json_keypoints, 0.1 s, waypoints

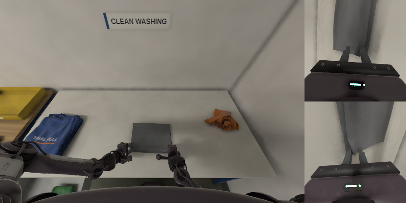R 385 -121 830, 59 0 -81, 81 0 59, 20. L 402 137 842, 61 -43 -67, -74 0 -67, 32. Base. Head 0 50. Camera 131 1 1646, 64 0 -77, 0 -100 0
{"right": {"points": [314.5, -120.9, 927.5, 368.7, -121.2, 818.6, 401.4, -121.2, 842.3]}, "left": {"points": [328.9, 188.6, 922.5, 382.2, 137.4, 824.4, 421.1, 137.5, 859.4]}, "base": [0.0, 0.0, 0.000], "head": [-0.001, 0.872]}

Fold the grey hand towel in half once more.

{"right": {"points": [301.5, -120.2, 927.8, 355.8, -120.5, 818.9, 388.4, -120.5, 842.6]}, "left": {"points": [315.7, 190.0, 922.8, 368.7, 139.0, 824.4, 407.7, 139.0, 859.3]}, "base": [-0.7, 0.0, 0.000]}
